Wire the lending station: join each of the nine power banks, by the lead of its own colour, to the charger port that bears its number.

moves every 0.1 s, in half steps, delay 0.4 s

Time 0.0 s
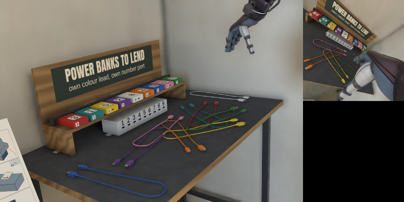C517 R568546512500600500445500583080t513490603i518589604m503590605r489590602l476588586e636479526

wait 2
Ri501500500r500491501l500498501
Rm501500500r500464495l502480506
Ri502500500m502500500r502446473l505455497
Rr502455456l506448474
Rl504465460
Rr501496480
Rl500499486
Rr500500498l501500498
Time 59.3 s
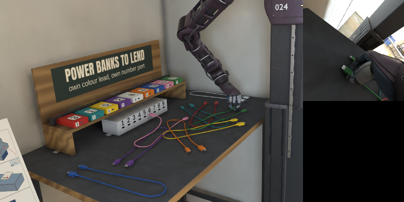C517 R582622594500600500563500422010t513527604i520551605m505550605r491534553l482533548e536532573

Rr500500498
hold
Rt501514495r500501498l500501498
hold
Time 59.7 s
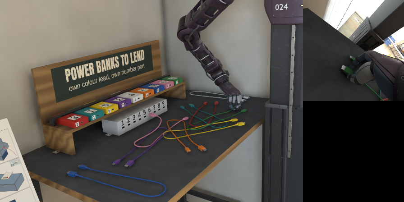C517 R582622594500600500562500422008t513528604i520552605m504548605r492534551l482533546e536532573

hold
hold
hold
Ri499492497r500501499l500501499
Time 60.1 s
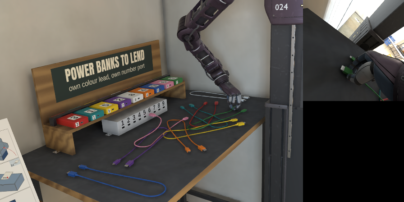C517 R582622594500600500562500422008t513528604i520551605m506548605r492534548l482534544e536532573

hold
hold
hold
hold
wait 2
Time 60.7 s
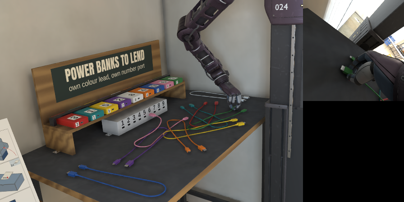C517 R582622594500600500563500422008t513528604i520551605m506548605r492535547l482535543e536532573

hold
R500486498
R500468498
R500444498
R495428495500496498500
R482434489500482498500t501516495m499492497r500501500
R467454483500470500500t502518494i498490497m499491496
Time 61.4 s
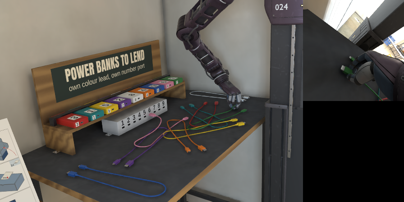C517 R582619594500600500563500422008t513528604i520551605m506547605r492535547l482535543e534529574

R457478480500464500500t502520492i498489496m499490495
R455492481500462500500t502521491i498488496m499490495
R455498481500462500500
R455500481500462500500
